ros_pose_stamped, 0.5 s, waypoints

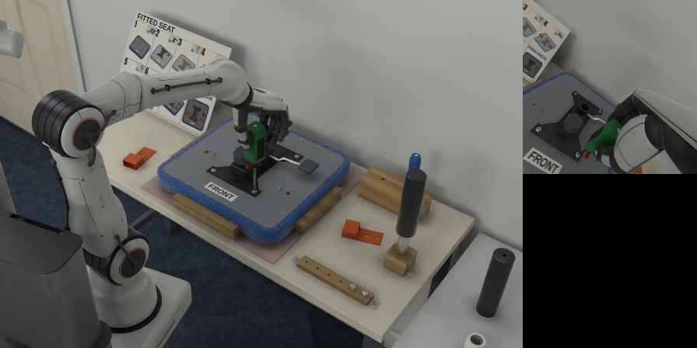R 540 -119 249, 1 -2 -100, 97 -25 2, 35, tips 28 39 176, 29 96 178, 5 94 178, -18 89 173, -39 92 155. Base. Camera -748 -687 1298, 71 30 -64, 40 -92 0
pose: {position: {x: 0.5404, y: -0.1193, z: 0.2486}, orientation: {x: 0.791, y: 0.611, z: 0.000, w: 0.010}}
gripper: {position: 0.0347}
thumb: {thumb_x: 0.0282, thumb_y: 0.0392, thumb_z: 0.1764}
index: {index_x: 0.0287, index_y: 0.0963, index_z: 0.1782}
middle: {middle_x: 0.0050, middle_y: 0.0941, middle_z: 0.1778}
ring: {ring_x: -0.0176, ring_y: 0.0889, ring_z: 0.1728}
little: {little_x: -0.0393, little_y: 0.0920, little_z: 0.1549}
base: {forward: 0.0000, left: 0.0000, turn_left: 0.000}

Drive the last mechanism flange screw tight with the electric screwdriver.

pose: {position: {x: 0.5393, y: -0.1189, z: 0.2433}, orientation: {x: 0.791, y: 0.611, z: -0.002, w: 0.009}}
gripper: {position: 0.0198}
thumb: {thumb_x: 0.0271, thumb_y: 0.0712, thumb_z: 0.1664}
index: {index_x: 0.0282, index_y: 0.0751, index_z: 0.1722}
middle: {middle_x: 0.0064, middle_y: 0.0845, middle_z: 0.1739}
ring: {ring_x: -0.0182, ring_y: 0.0896, ring_z: 0.1728}
little: {little_x: -0.0393, little_y: 0.0925, little_z: 0.1549}
base: {forward: -0.0001, left: 0.0000, turn_left: 0.000}
